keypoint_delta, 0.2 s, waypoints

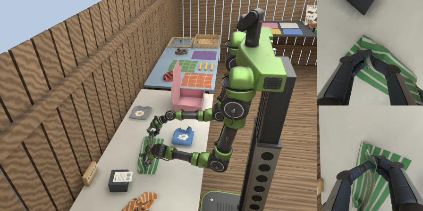R -140 1231 1420, -41 91 11, 90 38 22, 0, tips 0 -2 141, 12 5 144, -12 6 145. L -177 1231 1142, -41 91 11, -42 -29 86, 0, tips 0 -1 143, 12 -4 147, -12 -3 147. Base. Camera 1299, -4 56 82, 100 7 0

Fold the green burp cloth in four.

R524516494494497502494498502t500514493i500486493m500484492 L525516495493496501494498501t500480487i500521488m500520488 B500500500
